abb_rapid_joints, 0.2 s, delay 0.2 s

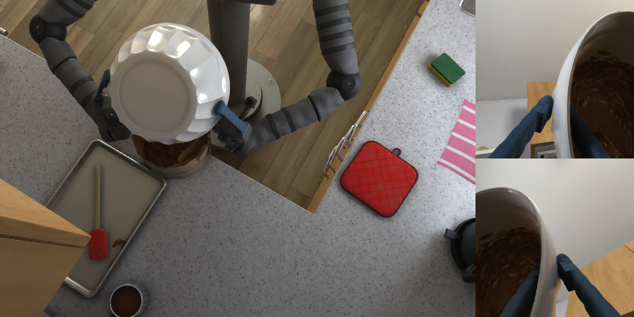R joints 58 47 -81 92 -85 -125 -5, 477 -221 1229, -17 22 96, 0 -97 22, 5. L joints 61 25 -85 86 -89 -105 -11, 524 31 1229, 0 -25 97, -31 -92 -23, 6. Camera 883 115 2120, -26 -2 -97, -10 100 0
T_ROB_R: MoveAbsJ [58.4,46.9,-80.8,92.4,-84.7,-124.6,-4.8], vmax, fine, tool0;
T_ROB_R: g_MoveTo 5.0;
T_ROB_L: MoveAbsJ [61.4,24.9,-85.0,85.8,-89.4,-104.5,-11.0], vmax, fine, tool0;
T_ROB_L: g_MoveTo 5.6;

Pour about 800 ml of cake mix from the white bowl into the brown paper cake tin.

T_ROB_R: MoveAbsJ [59.2,46.5,-80.3,91.2,-86.8,-126.1,-3.4], vmax, fine, tool0;
T_ROB_R: g_MoveTo 0.0;
T_ROB_L: MoveAbsJ [61.6,24.2,-84.5,85.2,-90.7,-106.4,-8.9], vmax, fine, tool0;
T_ROB_L: g_MoveTo 0.1;
